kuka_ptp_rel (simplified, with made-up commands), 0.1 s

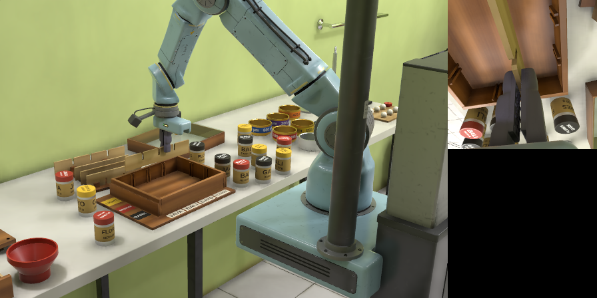R joints -23 42 -23 107 19 43 60, 555 68 876, 0 5 -100, 100 -1 0, 3. Torso joints 518. Base. Camera -591 1124 1453, 62 -70 -35, -74 -67 1

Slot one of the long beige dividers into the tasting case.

PTP_REL {A1 0.28, A2 0.45, A3 0.43, A4 0.47, A5 0.82, A6 -1.10, A7 -0.25}
GRIP(0.0)
